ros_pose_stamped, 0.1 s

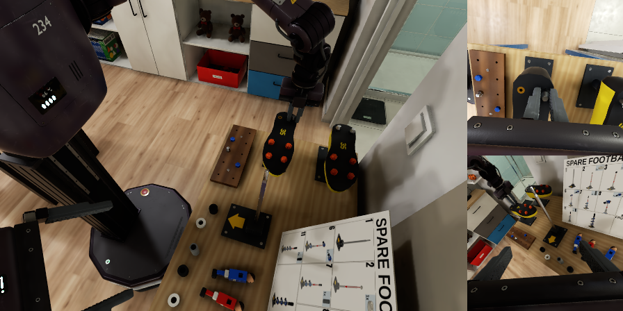R 370 -240 334, 53 64 -56, 56 -76 -33, 110. L 598 274 149, 0 0 -100, 100 -1 0, 14. Base. Camera 551 -282 669, -15 57 -81, 97 25 0
right_pose: {position: {x: 0.3699, y: -0.2405, z: 0.3342}, orientation: {x: -0.859, y: -0.206, z: -0.377, w: 0.280}}
right_gripper: {position: 0.1100}
left_pose: {position: {x: 0.5981, y: 0.2736, z: 0.1485}, orientation: {x: 0.712, y: 0.702, z: -0.001, w: 0.001}}
left_gripper: {position: 0.0142}
base: {forward: 0.0000, left: 0.0000, turn_left: 0.000}

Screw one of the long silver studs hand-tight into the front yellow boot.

right_pose: {position: {x: 0.3698, y: -0.2405, z: 0.3344}, orientation: {x: -0.859, y: -0.206, z: -0.377, w: 0.279}}
left_pose: {position: {x: 0.5987, y: 0.2737, z: 0.1490}, orientation: {x: 0.856, y: 0.518, z: -0.002, w: 0.002}}
left_gripper: {position: 0.0082}
base: {forward: 0.0001, left: 0.0000, turn_left: 0.000}
